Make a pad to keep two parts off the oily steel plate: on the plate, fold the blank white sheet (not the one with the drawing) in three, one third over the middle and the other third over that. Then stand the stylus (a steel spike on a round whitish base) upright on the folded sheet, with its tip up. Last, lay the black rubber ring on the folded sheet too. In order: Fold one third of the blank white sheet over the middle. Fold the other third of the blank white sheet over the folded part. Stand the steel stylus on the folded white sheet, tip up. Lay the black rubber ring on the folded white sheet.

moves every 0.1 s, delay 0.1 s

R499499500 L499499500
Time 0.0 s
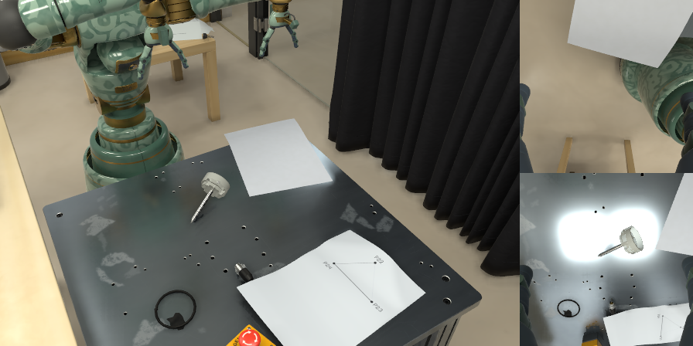C539 R452614476500600500587500550084t500451596i500549597e394581455 L514628530500600500413500450083t500550596i500451597e507607589

R499501500e502507498 L499501500
R499507500e504517495 L499506500e501508497
R499513500e506527493 L499512500e502516497
R499518500e507534492 L499517500e502523496
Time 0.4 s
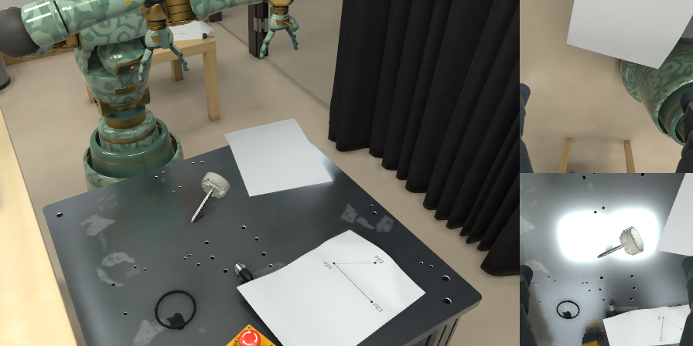C539 R453617476500600500587500550084t500450596i500549597e395584454 L514630530499600500413500450083t500550596i500451597e508609588

R499523500e508537492 L499522500e502528496
R499526500e507539492 L499526501501500500500e502530497
R498526501501500500500e507537493 L499527501e501529497
R498525501e506534494 L498524500e501528497
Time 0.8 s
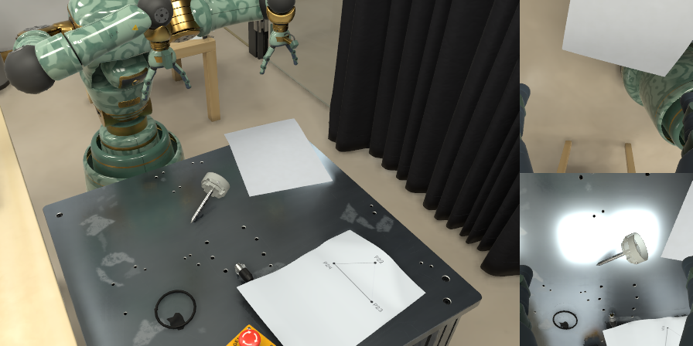C539 R453628476500600500587500550084t500450596i500549597e398600450 L514641530499600501413500450083t500550596i500451597e508621587

R499522500e506530495 L498521500e502527497
R499521500e506530495 L499521500e501526497
R499519501e506526495 L499519500e501521498
R499517501e505523496 L499517501e501517499
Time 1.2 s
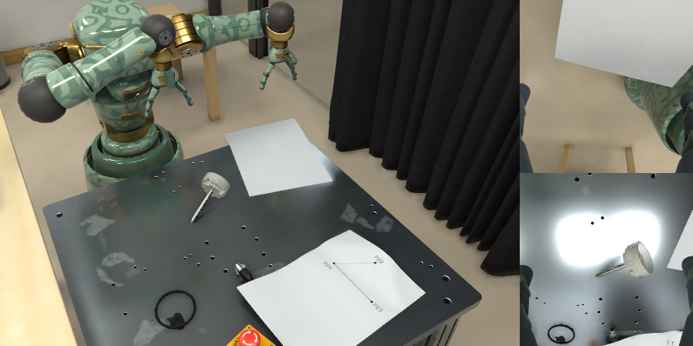C539 R453638476499600501587500550084t500450596i500549597e400614448 L514652529499600501413500450083t500550596i500451597e509633586

R498517501e505524496 L499517501e501518500
R498519500e505526495 L499518501e500519499
R499517500e505523496 L498516500e501518499
R499515501e506522496 L498516500e501516499
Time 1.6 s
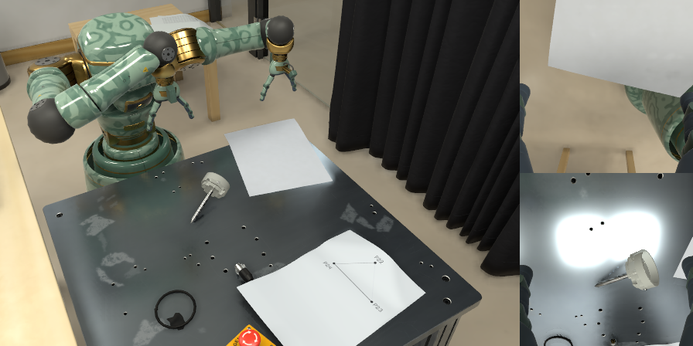C539 R453647476499600501587500550084t500450596i500549597e402625446 L514660530499600501413500450083t500550596i500451597e508642586

R498518501e507526496 L499518501e500519500
R498518501499500500500e507526496 L499517501499500500500e500520499
R499513501e507521497 L499513501e501518498
R499507501e506515498 L498507501e502512497
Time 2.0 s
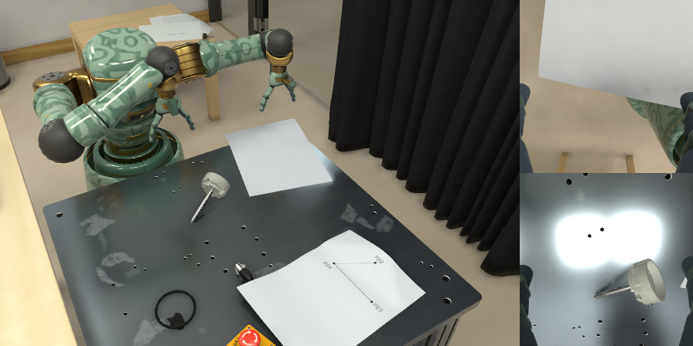C539 R453654476499600500587500550084t500450596i500549597e405635444 L514667530499600501413500450083t500550596i500451597e508650586

R498501501e503508499
hold
L499499501
hold
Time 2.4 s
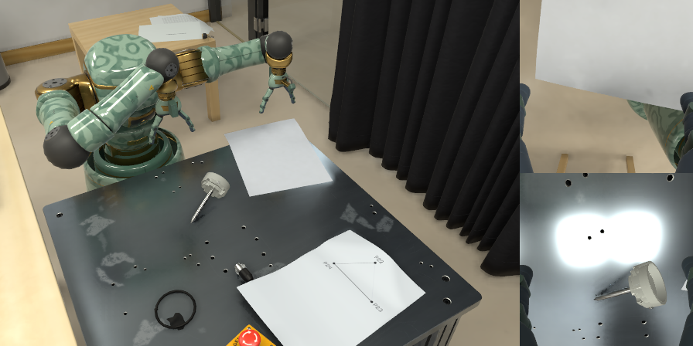C539 R452655476500600500587500550084t500450596i500549597e406639444 L514668530499600500413500450083t500550596i500451597e508653586

hold
L499501497500507499500
L498502492500515499500
L497504487500526500500
L497506483500536500500
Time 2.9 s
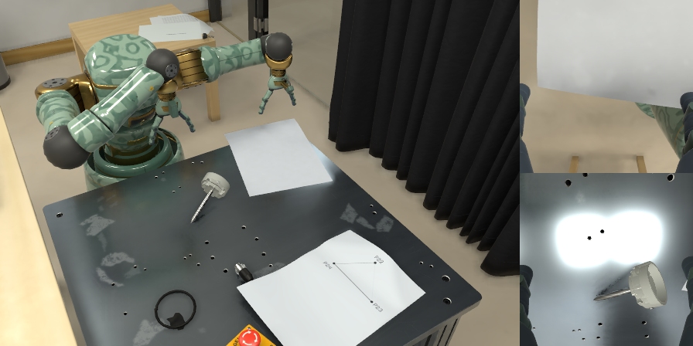C539 R452655476499600500587500550084t500450596i500549597e406639444 L513669528500600500408500460083t500550596i500451597e509653585

L497507480500542500500
L497508479500545500500
L497508478499545500500
L497508478499545500500
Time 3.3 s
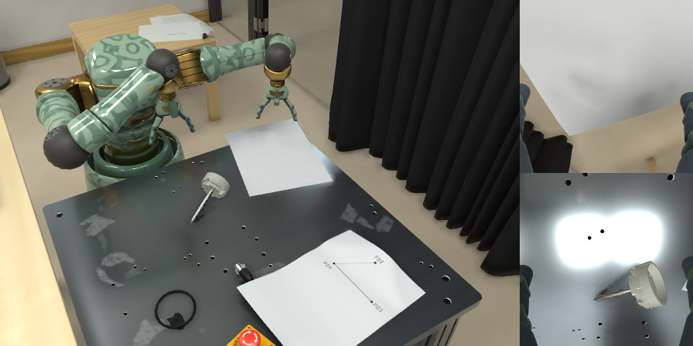C539 R452655476499600500587500550084t500450596i500549597e406639444 L513673520500600501402500520083t500550596i500451597e513650579

L497508478500546499500
L497508479500545499500
L497510481500541500500
L497512483500536500500
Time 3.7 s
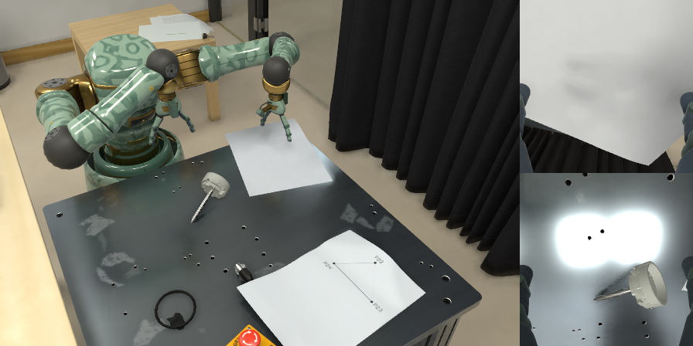C539 R452655476499600500587500550084t500450596i500549597e406639444 L512677510500600500437500578083t500550596i500451597e516646572

L498515489500525500500
L498517494500514500500
L499516498500506500500
L499512500
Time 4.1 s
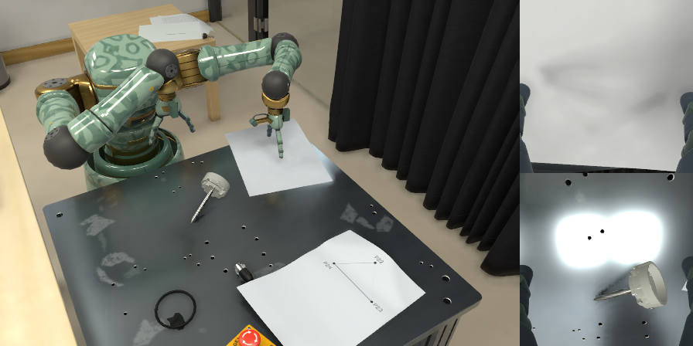C539 R452655476499600500587500550084t500450596i500549597e406639444 L511683505500600500472500596083t500550596i500451597e518645567

L499508501
L499504500
L499502500
hold
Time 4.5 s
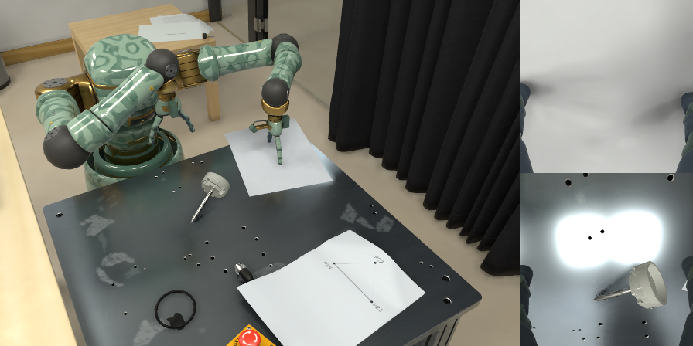C539 R452655476499600500587500550084t500450596i500549597e406639444 L511687504500600500474500596083t500550596i500451597e518645567

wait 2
L503502500500503499500t500499501
L508502499500507499500
L511502499500513500500t500498501i500499500
L512502499500520500500
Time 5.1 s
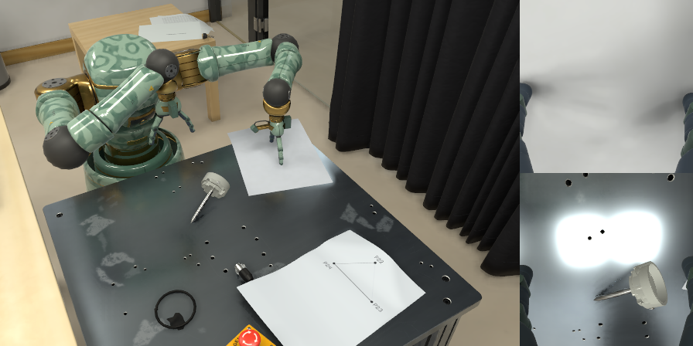C539 R452655476499600500587500550084t500450596i500549597e406639444 L513687504501600500479500598083t500551596i500452597e518645567

L510502499500527500500t500497501
L506502500500532500500i500498499
L502502500500535500500t500497501
L500501500500536499500
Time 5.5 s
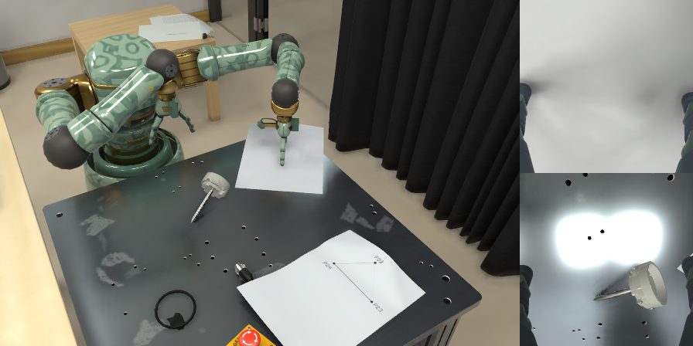C539 R452655476499600500587500550084t500450596i500549597e406639444 L517687503500600500517500599083t500550596i500451597e518645567

L499501500500536499500e502502498
R499499501 L499501501500536500500i500499500
L499501501500533500500
L499501501500529500500
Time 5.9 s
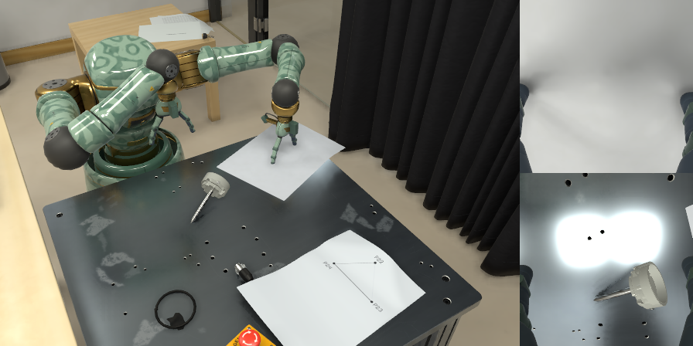C539 R452655476499600500587500550084t500450596i500549597e407639444 L517687503501600500565500576083t500549596i500450596e518646567

L499501501500522500500
L499501501500513500500
L499500501500506500500
L499497500i500501500
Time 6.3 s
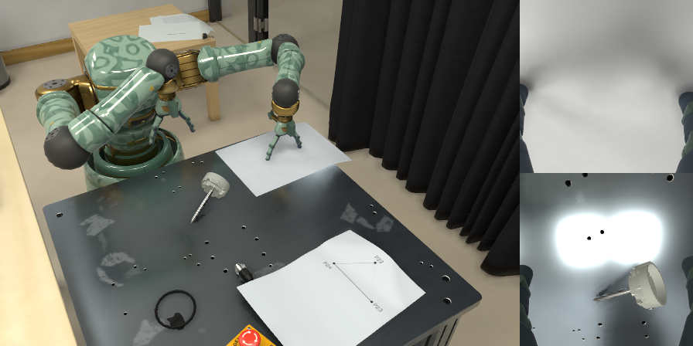C539 R452655476499600500587500550084t500450596i500549597e407639444 L517687503501600500586500551083t500549597i500450596e518645567

L499491500
L499486501t500501500
L499486501
L499489501
